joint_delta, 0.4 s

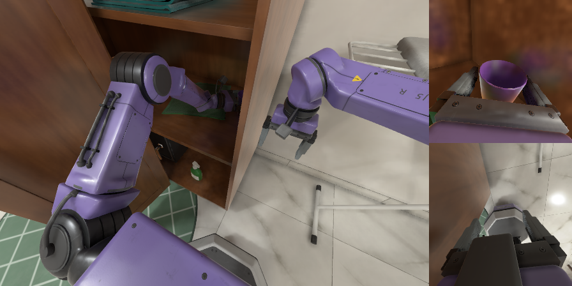R joints 126 16 75 90 91 105 -146, 458 0 672, 0 0 -100, 0 -100 0, 94. L joints 127 11 -2 81 124 -69 61, 711 177 623, 67 -73 -15, -74 -67 0, 94. Torso joints 306. Camera 119 36 1018, 57 30 -76, 47 -88 0

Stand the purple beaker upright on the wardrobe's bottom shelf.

L494496503493504504499500
